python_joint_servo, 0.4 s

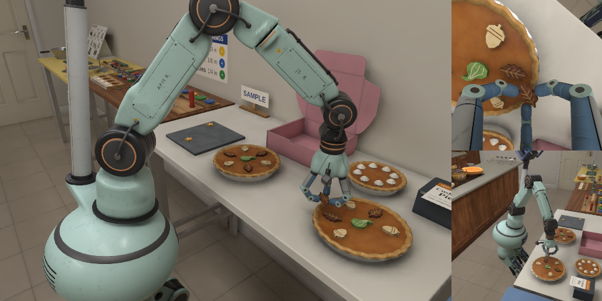R joints 41 23 103 9 46 -137, 355 -315 63, 1 0 -100, 0 100 0, 29, tips 0 -22 132, 20 11 132, -20 11 132. Torso joints 238. Base. Camera -281 -710 564, 55 71 -45, 79 -62 -1
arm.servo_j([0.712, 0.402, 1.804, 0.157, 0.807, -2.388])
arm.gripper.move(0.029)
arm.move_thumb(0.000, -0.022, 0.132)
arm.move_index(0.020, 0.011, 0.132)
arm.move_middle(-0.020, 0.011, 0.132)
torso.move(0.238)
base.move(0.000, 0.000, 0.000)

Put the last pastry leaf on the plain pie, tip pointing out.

arm.servo_j([0.868, 0.583, 1.512, 0.153, 0.930, -2.500])
arm.gripper.move(0.014)
arm.move_thumb(0.000, -0.021, 0.131)
arm.move_index(0.017, 0.009, 0.131)
arm.move_middle(-0.018, 0.010, 0.131)
